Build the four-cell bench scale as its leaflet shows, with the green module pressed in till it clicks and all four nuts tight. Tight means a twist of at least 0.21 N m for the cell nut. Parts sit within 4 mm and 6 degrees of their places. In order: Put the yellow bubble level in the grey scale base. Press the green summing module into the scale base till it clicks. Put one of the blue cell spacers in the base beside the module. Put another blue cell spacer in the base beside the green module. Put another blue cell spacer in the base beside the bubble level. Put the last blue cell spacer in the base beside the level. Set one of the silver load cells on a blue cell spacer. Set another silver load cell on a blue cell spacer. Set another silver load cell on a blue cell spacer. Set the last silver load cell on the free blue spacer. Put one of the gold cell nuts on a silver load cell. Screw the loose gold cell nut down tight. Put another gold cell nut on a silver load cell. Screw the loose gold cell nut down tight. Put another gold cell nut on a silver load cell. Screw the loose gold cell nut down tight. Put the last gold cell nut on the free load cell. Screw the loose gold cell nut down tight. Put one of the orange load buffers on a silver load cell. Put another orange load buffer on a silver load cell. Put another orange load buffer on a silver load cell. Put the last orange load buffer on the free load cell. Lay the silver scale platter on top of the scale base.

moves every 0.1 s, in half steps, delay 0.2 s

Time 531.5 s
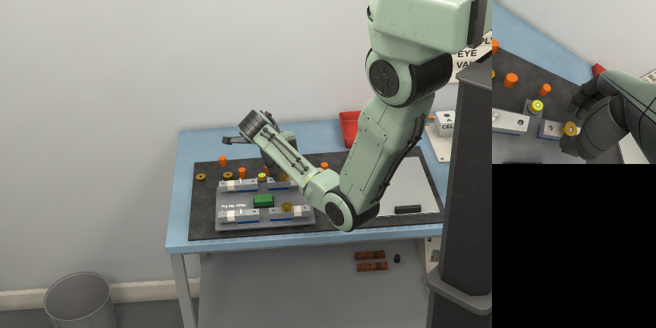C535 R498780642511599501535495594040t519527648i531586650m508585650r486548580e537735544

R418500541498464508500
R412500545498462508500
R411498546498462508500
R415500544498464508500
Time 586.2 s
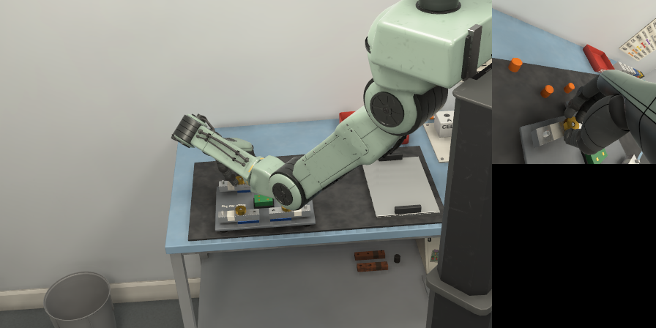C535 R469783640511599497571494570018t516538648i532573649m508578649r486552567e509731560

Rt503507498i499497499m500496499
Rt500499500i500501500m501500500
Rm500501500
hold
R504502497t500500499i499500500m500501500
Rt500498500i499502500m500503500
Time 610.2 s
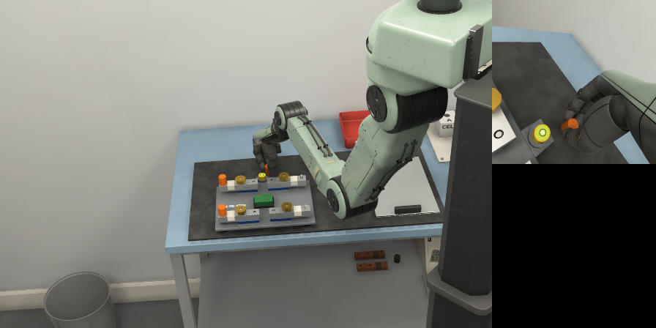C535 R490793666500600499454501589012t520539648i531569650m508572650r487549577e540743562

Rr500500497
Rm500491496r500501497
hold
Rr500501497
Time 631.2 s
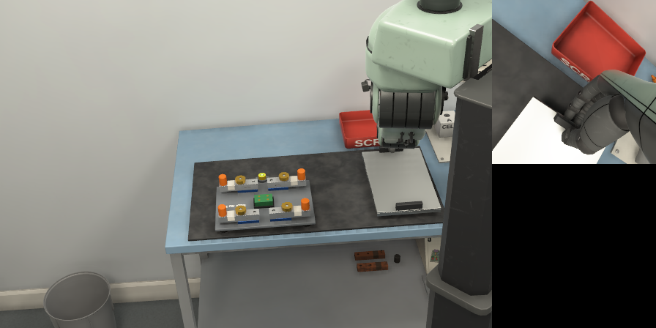C535 R581786670502582443497557582017t519536649i530570649m508573650r487551570e571719593

R500492500494500499500
R500488500492500498500
R500484500490500498500
R498480499490500498500
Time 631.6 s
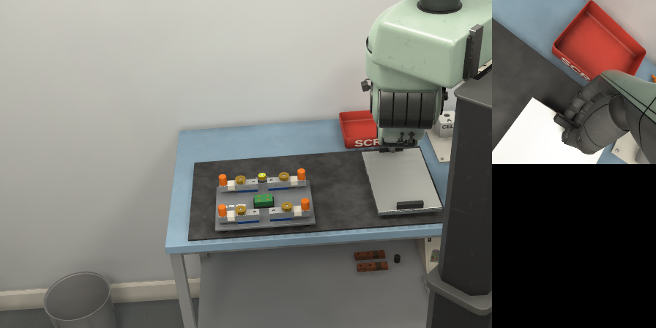C535 R581786670502581442497558581016t519536649i531570649m509573650r487551568e571719594

R498474499489500495500
R498470499487500494500
R499470502486500496500
R498472499488498497500
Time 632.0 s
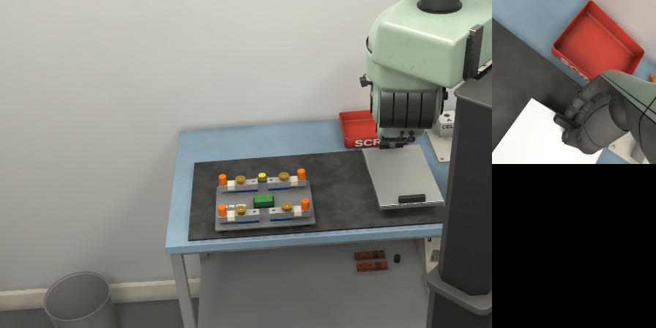C535 R581782670504579439499561579016t519536649i531569649m509573650r487551568e571716596

R498476499491498496500
R499484497490500498500
R500488500
R500490500494500499500t504534487r500500499
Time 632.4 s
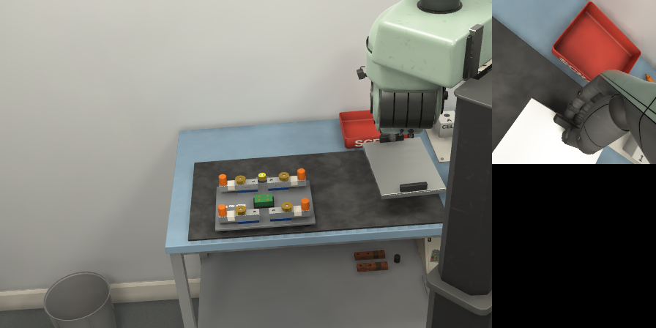C535 R581777670506576436500565576016t519536649i531569649m509574650r487551568e570712599

hold
hold
hold
hold
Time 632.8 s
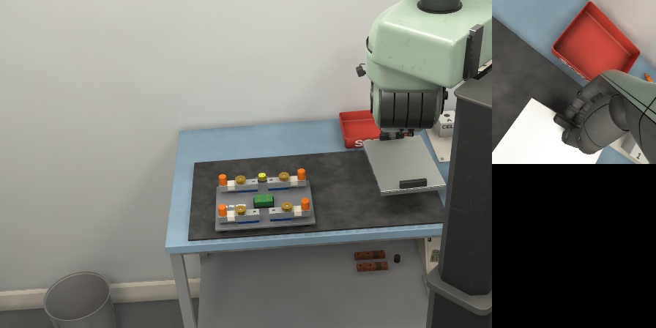C535 R581775670506575434501566575016t519536649i531570650m509574650r487551568e570711600

hold
R500496496
hold
hold
hold
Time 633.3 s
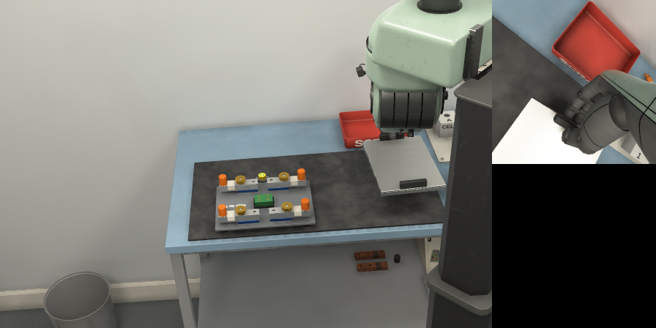C535 R581775670506575434501566575016t519536649i531570650m509574650r487551567e570711600

R496492498t505534487
R490490498494498499500
R482486496494496499500
R476480495496494500500
R469476494496490500500
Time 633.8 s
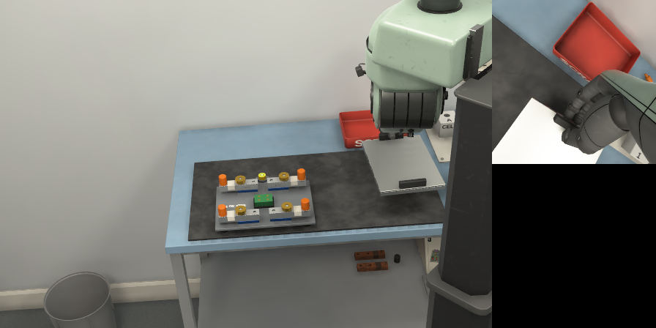C535 R580775670507575434500566575016t519536649i531570650m509574650r487551567e569711600

R461472493494488499500
R452472490494486499500
R443476489496484500500
R435480487496482500500
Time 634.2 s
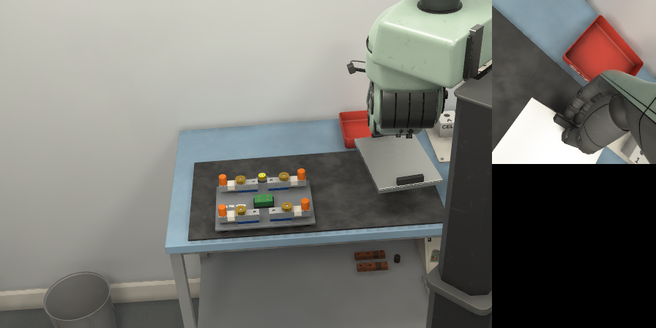C535 R573770669511575435495566575016t519536649i531570650m509574650r487551567e566713599

R430484484494480499500
R422490483494478499500
R415494479494476499500
R407496476494472499500
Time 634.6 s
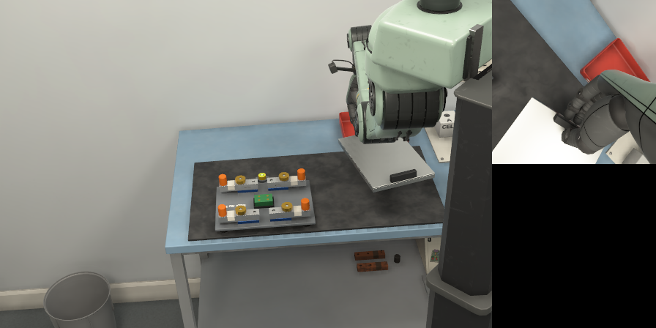C535 R560767666520575438484565574016t519536649i531570650m509574650r487551567e558717596

R405496472496472500500
R405496471496472500500
R406498469495472497500
R406496469495472497500
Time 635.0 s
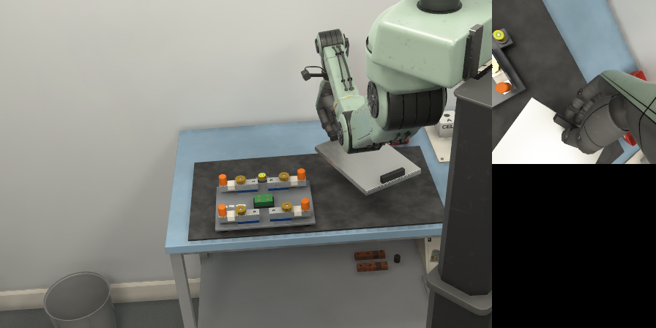C535 R543766663531575442471565570016t519536649i531570650m509574650r487551567e547721592

R407496467496472500500
R410496466496472500500
R411496464496470498500
R412496462496470498500
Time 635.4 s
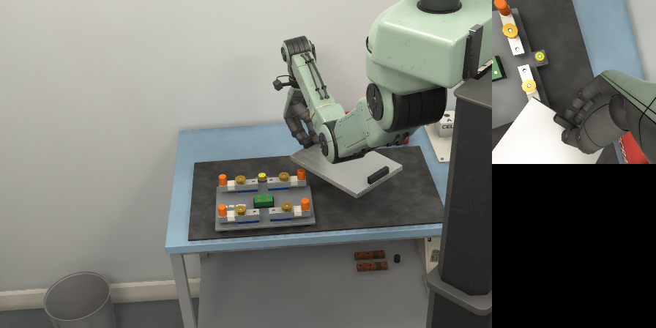C535 R520766655544576452454565561016t520536649i531570650m509573650r487551567e537723588

R414496461495472497500
R415496460495472497500
R416496458497472496500
R419496457499472497500
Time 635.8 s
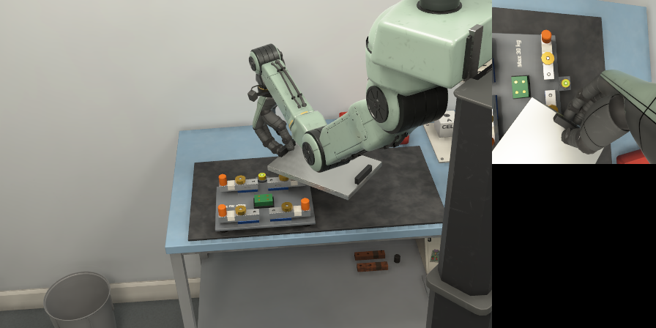C535 R501766648553576463441565549016t520536649i531570650m509574650r487551567e527724583

R423496457496472498500
R425496458496472498500
R427496458497472496500
R433494459499474497500
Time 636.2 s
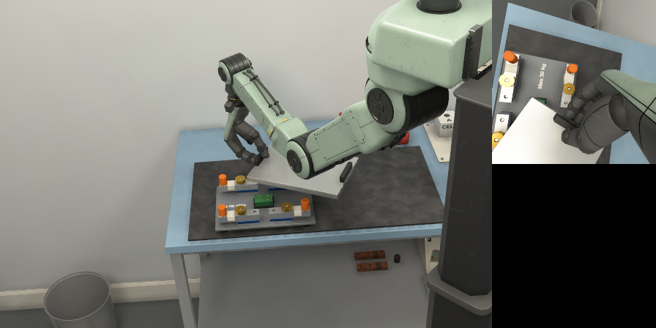C535 R483766639560577476432564535016t520536649i531570650m509574650r487551567e518724578

R438494462499476497500t505534486i497487495m498483493
R447496463497478496500
R454496467497480496500
R460498472499484497500
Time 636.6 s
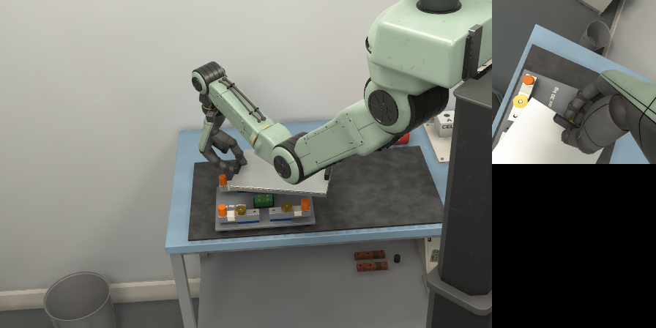C535 R468766631563577489425564520016t520536649i531570650m509573650r487551567e510723573

R465498477500486496500
R472498480500488496500
R477500483500490496500
R483504485500492496500
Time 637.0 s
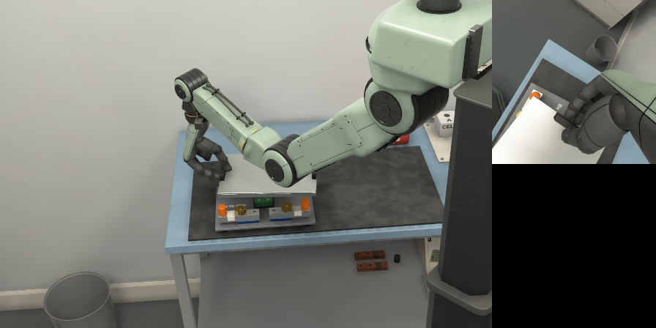C535 R458766625563577498423563510015t520537649i530571650m508574650r487551567e505722570

R487508490501494494500
R494512495
R496510498
R499508497
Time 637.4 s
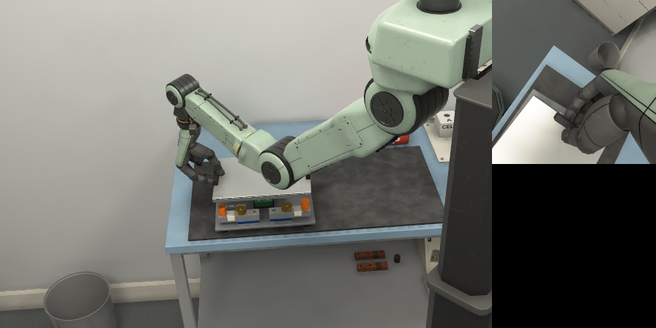C535 R454768623564577502423563505015t520538649i530571650m508574650r487551567e503722568

R501504498
R501500498503500495500
hold
hold
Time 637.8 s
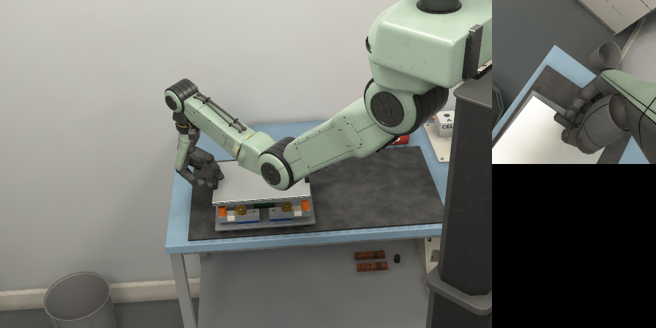C535 R454770622564577502423564505015t520537649i530571650m508574650r487551567e503722567

R500496500501500494500t503533487m499483492
hold
hold
R501496498
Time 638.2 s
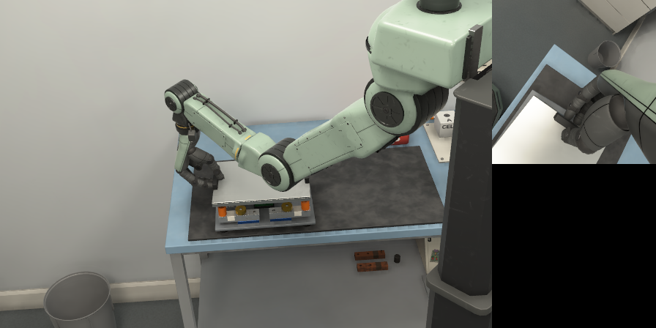C535 R454770622564577503423564505015t520537649i530571650m509574650r487551567e503723567

R501498498498498495500
R503500499
R502502501498498495500
R502504501497496496500
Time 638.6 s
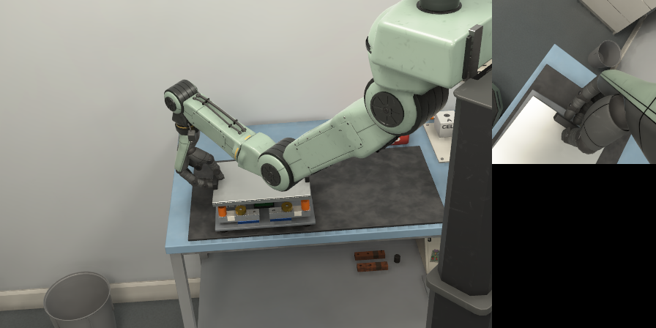C535 R454771622564577503423564505015t520537649i531571650m509574650r487551567e503722567

R503504499496494498500
R501504498495496497500
R501504498
R502502501498498495500
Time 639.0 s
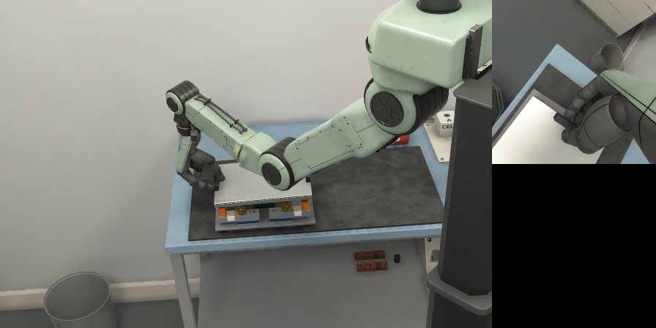C535 R454772623563577504423563501015t520537649i531570650m509574650r487551567e504723568

R501504498
hold
R501498498500500496500
hold
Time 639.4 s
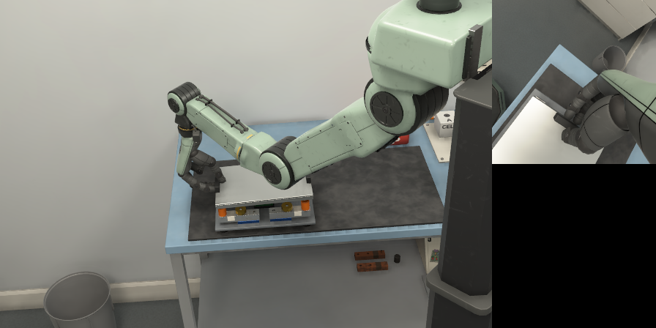C535 R454774623563578503422563498015t520538649i530570650m509574650r487551567e504722568

hold
hold
hold
R500496500
R502494501
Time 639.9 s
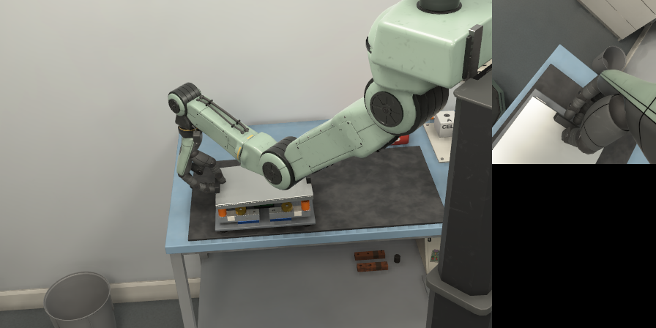C535 R455774623563578503422563498015t520537649i530570650m509574650r487551567e504722568

hold
hold
hold
hold
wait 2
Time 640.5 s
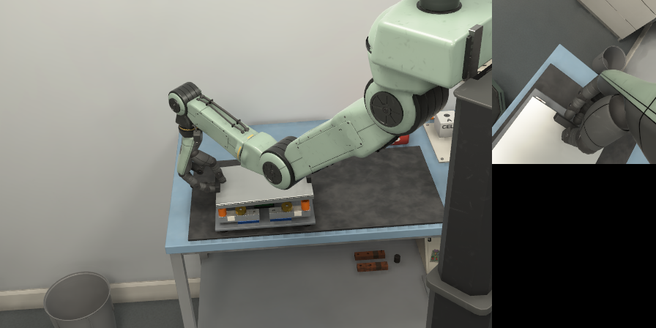C535 R455774623563578503422563498015t520538649i530570650m509574650r487551567e504722568

R499498497502500496500
Rt502533487i498487495m498482492
R501498498503502495500
R500498500
R499498497
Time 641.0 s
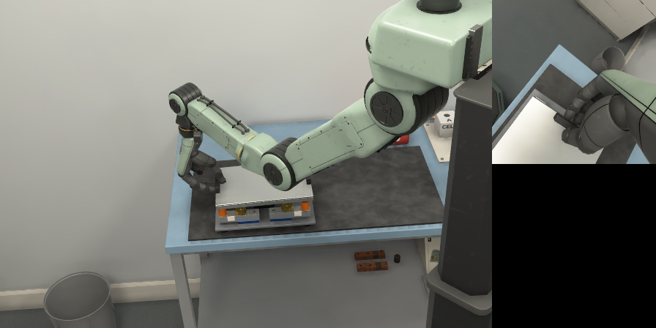C535 R455774623562578503422562499015t519537649i531570650m509574650r487551567e504723568

hold
R501498498500502496500
hold
hold
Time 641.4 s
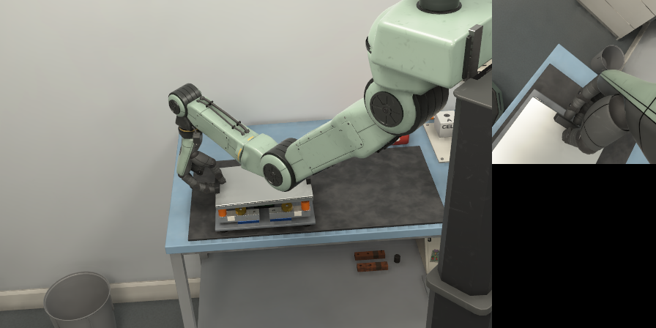C535 R454774622562578503422562500015t519537649i531570650m509574650r487551567e504723568

R498500499
R498504499
R501504498
R501502498
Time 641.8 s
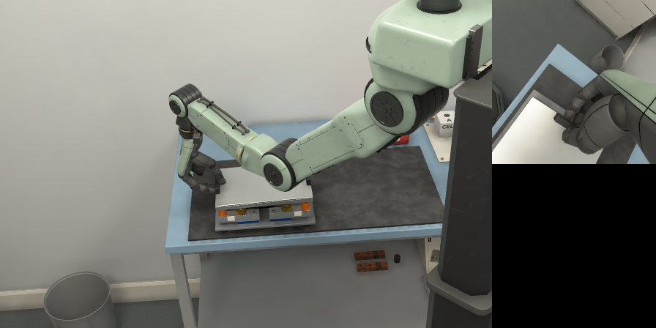C535 R454775622562578502422562500015t519537649i531570650m509574650r487551567e504723568

R500502500
R500502500
R500502500
R501502498
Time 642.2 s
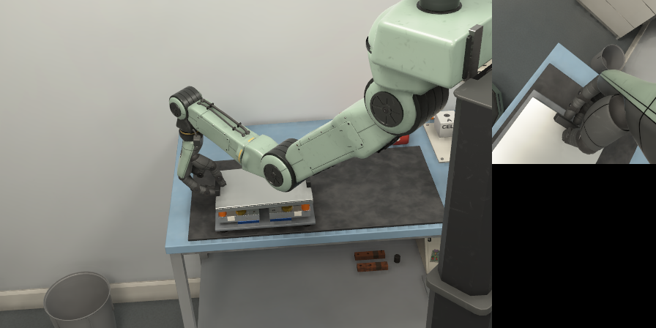C535 R454777623562578502422562500015t519537649i531570650m509574650r487551567e504723567

R501502498
R501502498
hold
Rt504533487i498488496
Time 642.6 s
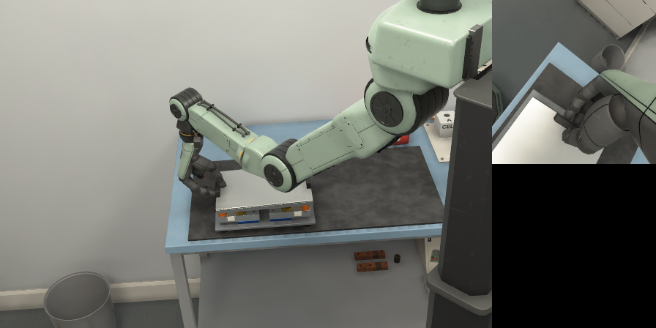C535 R454778623562578503422562501015t519537649i531570649m509573650r487551567e505724567

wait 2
R501504498500500500500t502517495i499494498m499491497
Rt499500500i500500499m500499500
Rt500500499i500501500m500501500
Rt500500499i500501500m500502500
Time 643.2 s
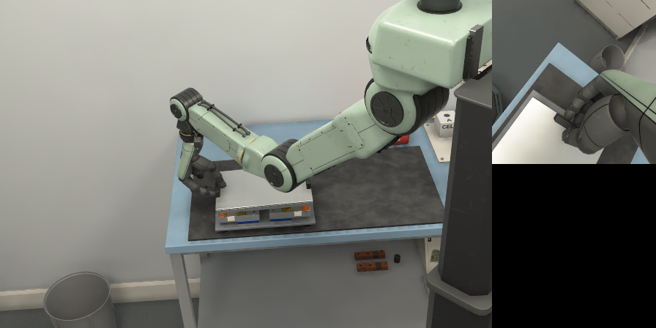C535 R454778622561579503421561501015t519536649i531569650m508573650r487551567e505724567

Ri500501500m500502500
Rt501501500i500502500m500502500
Rt501497500i500506500m500505500r500500501
Rt501494500i500512500m500508500r500498506
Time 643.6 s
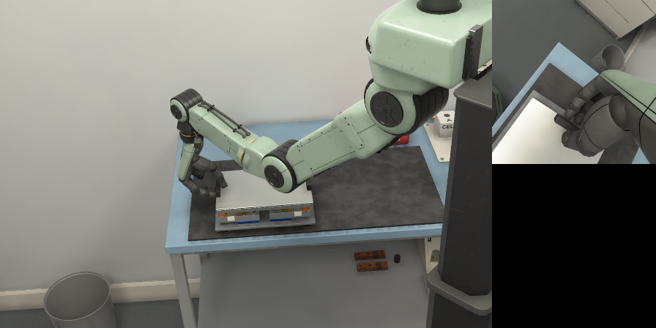C535 R454778622562579503421562501020t518534649i531571649m508574650r487551567e505724567

Rt501493500i500512500m500508500r500499506
Rt500497500i500507501r500499506
Ri500502501r500499506
Rt500501500r500499506
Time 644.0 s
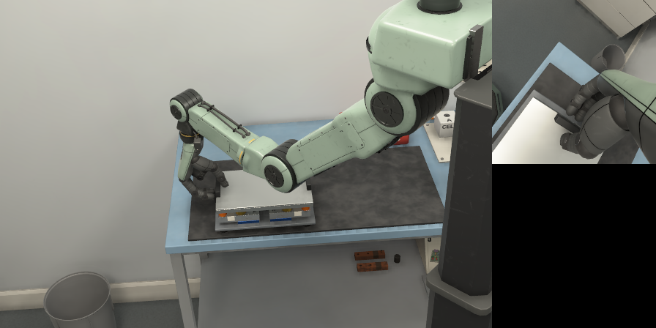C535 R455778622562578503422562501034t519529649i531582649m508582650r487550572e505724567

Ri500499500r500499504
hold
hold
hold
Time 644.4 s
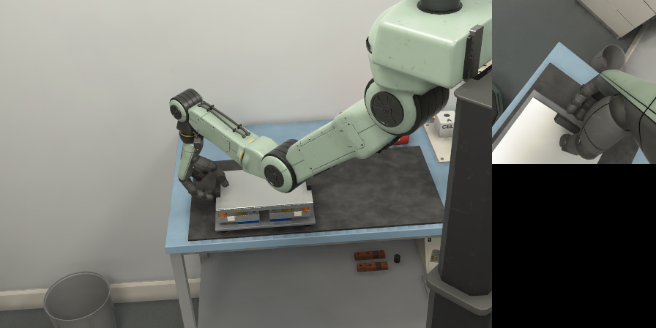C535 R454778622562578503422562501036t519528649i531584650m508584650r487548579e505724567

R502494501501500503500
R502484501500500509500
R503466499499500520500
R506448501499500530500
R508432502496500540500
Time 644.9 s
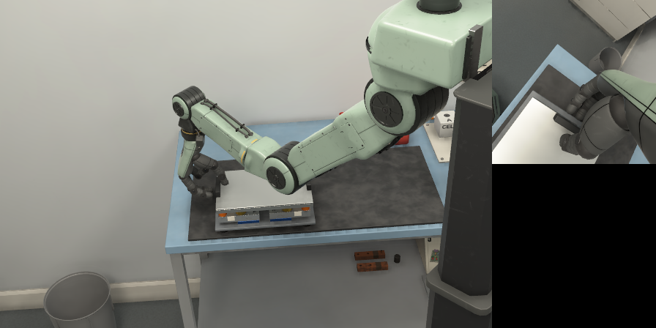C535 R454776622558581503419558501036t519528649i531584650m508584650r487548579e506725567

R511420501496500547500
R511418501496500549500
R511426501496500547500
R509438500495500542500
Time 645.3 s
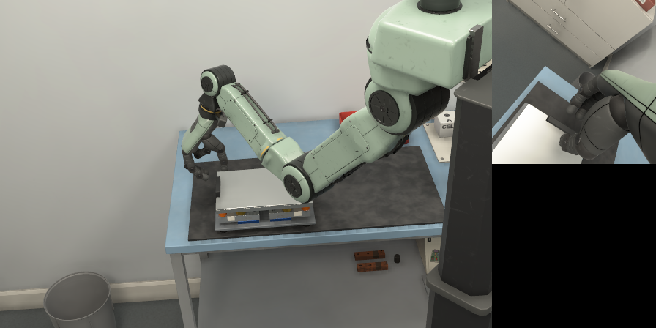C535 R455763622533594502406533500036t519528649i531584650m508584650r487548579e516731566

R506460501497502530500
R504478502497502516500
R500492500497500507500
R500498500
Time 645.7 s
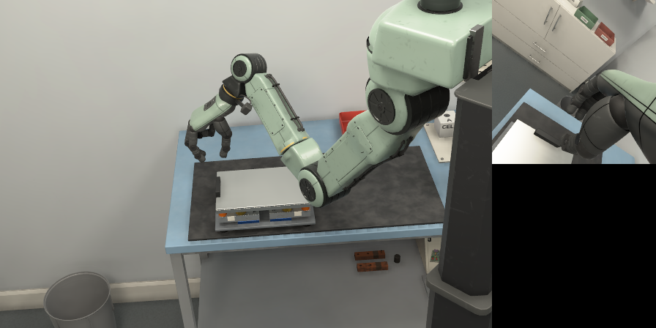C535 R455749622502600501400502500036t519528649i531584650m508584650r487548579e525736566

R500500500500500500500
hold
hold
hold
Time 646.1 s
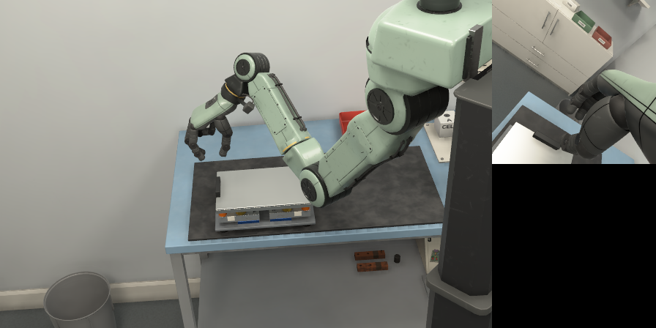C535 R455748623500600500400500500036t519528649i531584650m508584650r487548579e526736566

hold
hold
hold
hold
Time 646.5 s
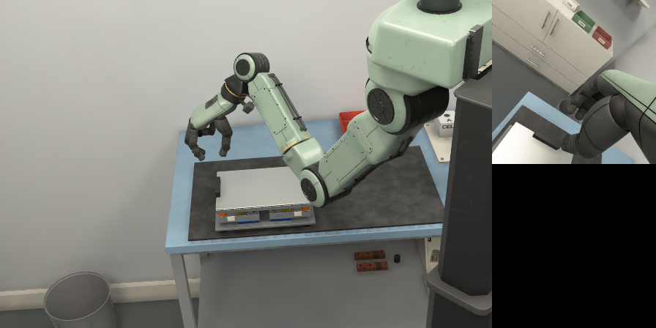C535 R455748622500600500400500500036t519528649i531584650m508584650r487548579e526736566

hold
hold
hold
hold
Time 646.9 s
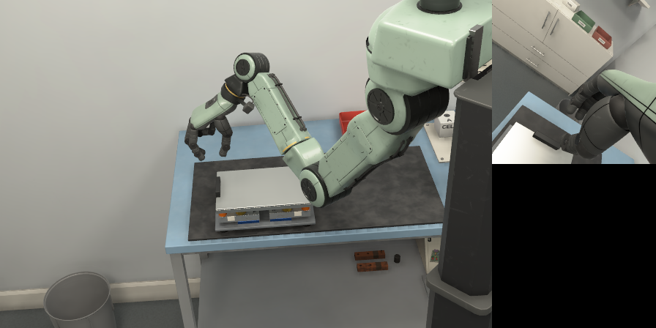C535 R455748622500600500400500500036t519528649i531584650m508584650r487548579e526736566

done
